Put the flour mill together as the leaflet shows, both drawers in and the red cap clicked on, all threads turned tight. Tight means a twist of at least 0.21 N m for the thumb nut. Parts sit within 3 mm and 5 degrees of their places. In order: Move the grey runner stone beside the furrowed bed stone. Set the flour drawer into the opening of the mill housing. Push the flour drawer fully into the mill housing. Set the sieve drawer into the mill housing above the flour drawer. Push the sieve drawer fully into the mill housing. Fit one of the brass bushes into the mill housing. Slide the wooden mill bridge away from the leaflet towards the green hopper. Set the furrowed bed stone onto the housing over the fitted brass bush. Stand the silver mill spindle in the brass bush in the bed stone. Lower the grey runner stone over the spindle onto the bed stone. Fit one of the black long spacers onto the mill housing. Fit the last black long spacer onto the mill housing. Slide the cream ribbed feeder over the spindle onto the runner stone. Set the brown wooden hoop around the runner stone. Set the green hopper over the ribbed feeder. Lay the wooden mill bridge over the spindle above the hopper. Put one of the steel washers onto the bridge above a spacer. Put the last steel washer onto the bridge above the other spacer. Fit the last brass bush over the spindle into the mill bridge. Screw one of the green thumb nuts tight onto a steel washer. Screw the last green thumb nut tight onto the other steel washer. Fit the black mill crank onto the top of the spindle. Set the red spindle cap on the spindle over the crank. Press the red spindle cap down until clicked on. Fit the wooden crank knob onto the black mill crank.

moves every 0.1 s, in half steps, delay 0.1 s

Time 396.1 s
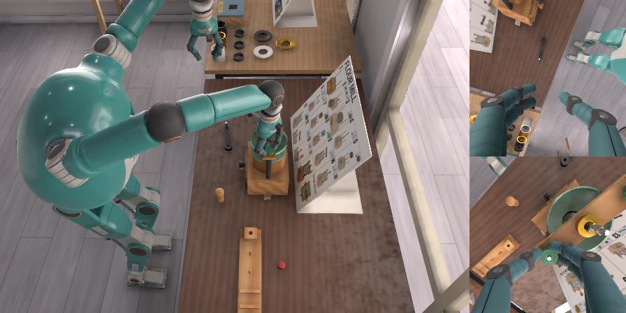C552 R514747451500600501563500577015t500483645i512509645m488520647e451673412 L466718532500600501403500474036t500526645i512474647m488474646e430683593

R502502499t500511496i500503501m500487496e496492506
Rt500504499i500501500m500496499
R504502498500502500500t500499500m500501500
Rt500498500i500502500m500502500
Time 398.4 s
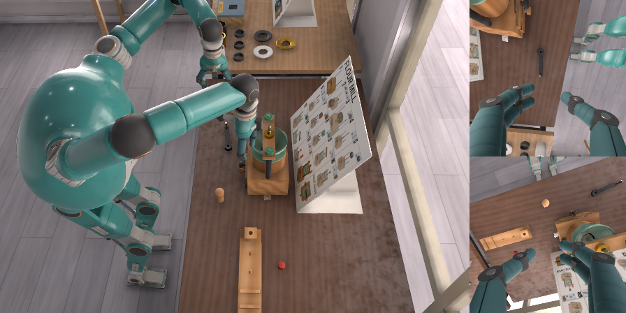C552 R496729436501600500520500598036t500473645i512526646m488526646e438661392 L473746518499600501400499497041t500529645i512472647m488472646e441690586

R425470441501430502500e454516409 L515594468500526500500e537540475
R425470441498430501500e452522414 L515592468499526498500
R426474439498432501500e448520423 L514594466499524498500
R428478442499438503500e448526428 L514592466499522498500
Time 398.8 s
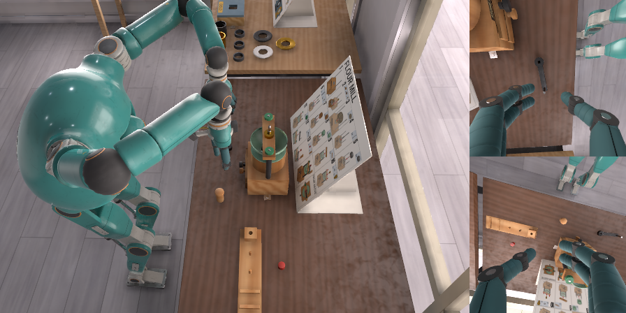C552 R480723423502600500469500595036t500473645i512526646m488526646e427664371 L476766511500600501401499517041t500529645i512472647m488472646e449699581

R429482444499442503500e453534434 L514590466497520499500
R439494450499456503500 L512578471498514501500
R450502458500468500500 L511566477500510500500
R463510472500482500500 L508548485499506498500
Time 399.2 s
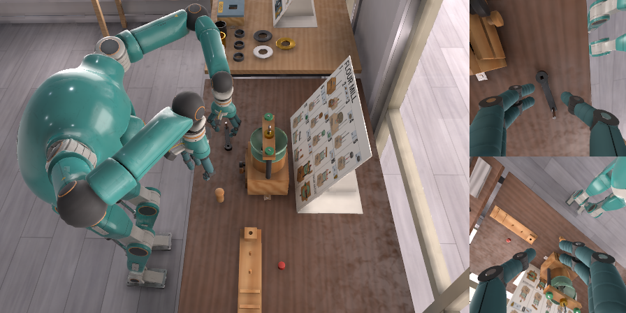C552 R466719411501600501435500576036t500473645i512526646m488526646e416670357 L479785504499600501404499529041t500529645i512472647m488472646e456710574

R477512480499492503500 L504532491499504498500
R488508490499496503500 L503516496
hold
hold
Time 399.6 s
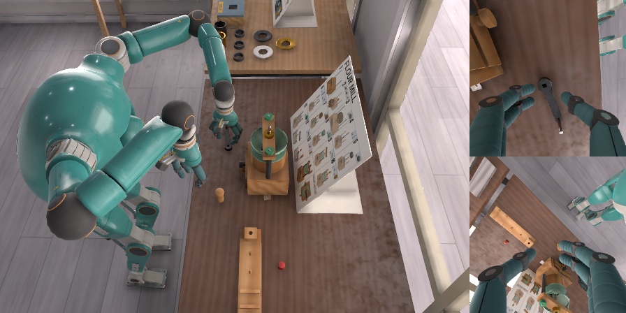C552 R461721408501600500430500572036t500473645i512526646m488526646e411673352 L480791502500600501405500532041t500529645i512472647m488472646e458714571

hold
L503516496
L505532493
L504540496
L504538498
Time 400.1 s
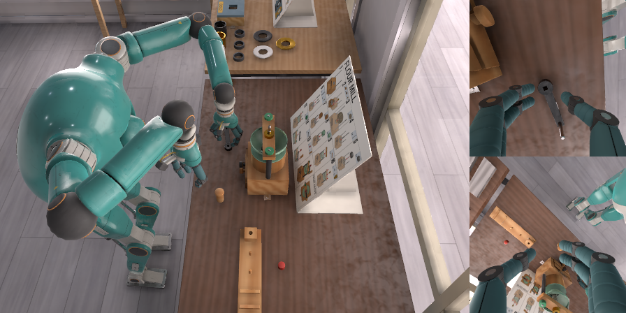C552 R461721408501600500430500572036t500473645i512526646m488526646e411673352 L480794502500600501405499532041t500529645i512472647m488472646e458716570

L500532500
L500522500
L500512500
hold
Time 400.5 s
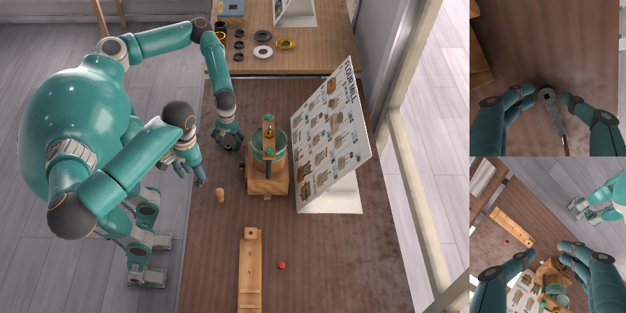C552 R461721408501600500430500572036t500473645i512526646m488526646e411673352 L481801502500600501405499532041t500529645i512472647m488472646e459720569

hold
Lt500496500i500504500m500504500
Lt500488500i500512500m500511500
Lt500488500m500511500
Lt500497499i500502499m500502499
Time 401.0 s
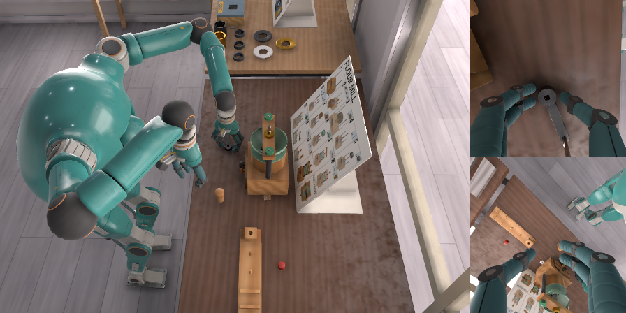C552 R461721408501600500430500572036t500473645i512526646m488526646e411673352 L481801501500600501405500532033t500525645i512475647m488475646e459721569

Lt500489495i500508497m500508497
Lt500480491i500515494m500516494
L500500500t500475489i500520493m500520493
Lt500476489m500520493
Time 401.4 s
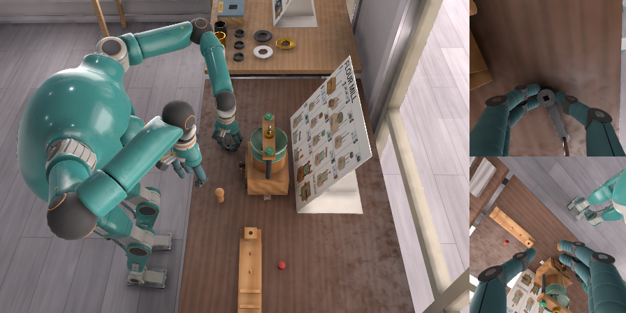C552 R461721408501600500430500572036t500473645i512526646m488526646e411673352 L481802502500600501405500532022t500519644i512480646m488480646e459721569

Li500520493
hold
hold
L500480500500498500500
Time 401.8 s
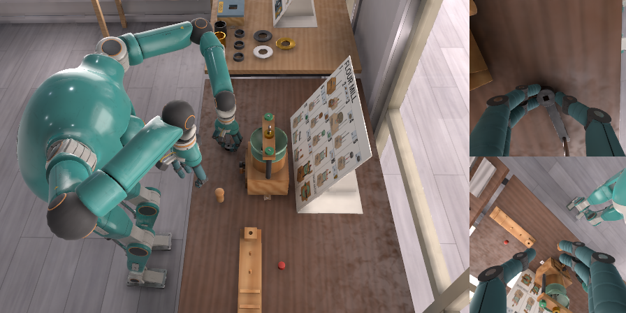C552 R461721408501600500430500572036t500473645i512526646m488526646e411673352 L481802501500600501405500532020t500518644i512482646m488481646e459721569

L499458498502494499500
L500434496502480499500t500477490i500518493
L498418492500464500500e497452504
L499408489500448500500
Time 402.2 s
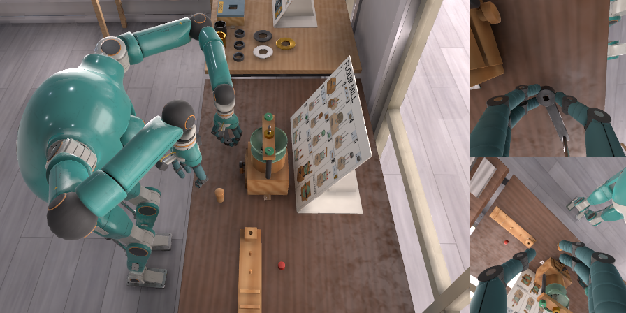C552 R461721408501600500430500572036t500473645i512526646m488526646e411673352 L481791501500600501402500521020t500518644i512482646m488481646e458717570

L498414487500436500500
L500420482500428500500
L501426479500426500500t500478490m500518493
L502430477501426502500
